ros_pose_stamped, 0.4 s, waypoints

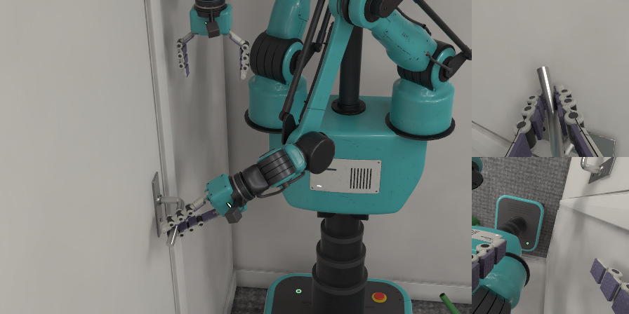R 246 -297 1236, 0 0 -100, 0 -100 0, 116. L 492 -356 998, 24 -84 -49, 29 -42 86, 15. Camera 1736 -4 1983, -83 -14 -53, -15 99 -3
right_pose: {position: {x: 0.2459, y: -0.2969, z: 1.2358}, orientation: {x: -1.000, y: 0.000, z: 0.001, w: 0.001}}
right_gripper: {position: 0.1160}
left_pose: {position: {x: 0.4916, y: -0.3562, z: 0.9982}, orientation: {x: 0.842, y: 0.190, z: 0.031, w: 0.504}}
left_gripper: {position: 0.0149}

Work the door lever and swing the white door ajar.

right_pose: {position: {x: 0.2459, y: -0.2971, z: 1.2358}, orientation: {x: -1.000, y: 0.000, z: 0.000, w: 0.000}}
left_pose: {position: {x: 0.4768, y: -0.3571, z: 0.9717}, orientation: {x: 0.833, y: 0.276, z: -0.129, w: 0.461}}
left_gripper: {position: 0.0000}
